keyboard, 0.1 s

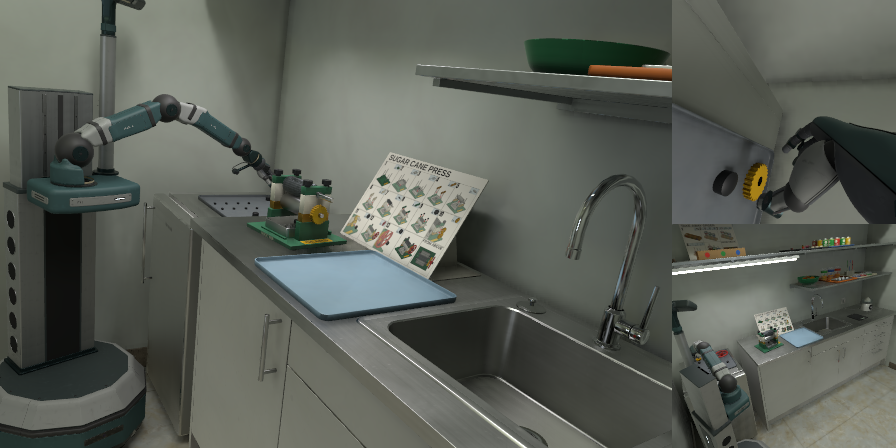R -204 461 2317, 68 73 -5, 8 0 100, 44, tips 15 6 124, 16 87 125, 6 44 74. Base. Camera 1371, 3 25 97, 99 -12 0

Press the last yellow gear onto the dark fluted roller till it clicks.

> d8 f9 s1
